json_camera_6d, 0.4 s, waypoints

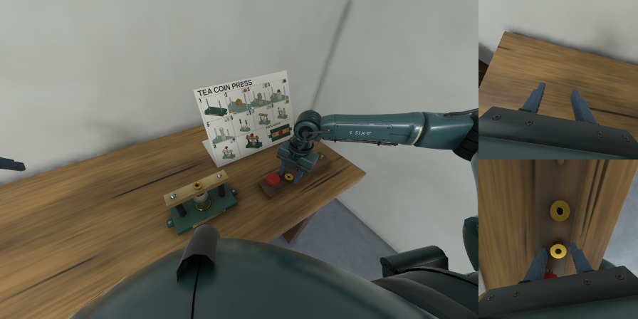R 178 57 564, 0 70 72, 77 46 -44, 45. L -566 28 377, -29 20 94, 86 -37 34, 50. Base. Head -11 46. Camera 498, 0 -69 -72
{"right": {"position": [0.178, 0.057, 0.564], "rotation": [0.641, -0.551, 0.534, 0.768, 0.461, -0.445], "gripper": 0.045}, "left": {"position": [-0.566, 0.028, 0.377], "rotation": [-0.413, -0.909, 0.064, 0.864, -0.368, 0.344], "gripper": 0.050}, "base": [0.000, 0.000, 0.000], "head": [-0.184, 0.805]}

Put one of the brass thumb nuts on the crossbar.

{"right": {"position": [0.177, 0.061, 0.569], "rotation": [0.641, -0.551, 0.534, 0.767, 0.463, -0.444], "gripper": 0.045}, "left": {"position": [-0.566, 0.028, 0.377], "rotation": [-0.413, -0.909, 0.064, 0.864, -0.368, 0.344], "gripper": 0.050}, "base": [0.000, 0.000, 0.000], "head": [-0.183, 0.804]}
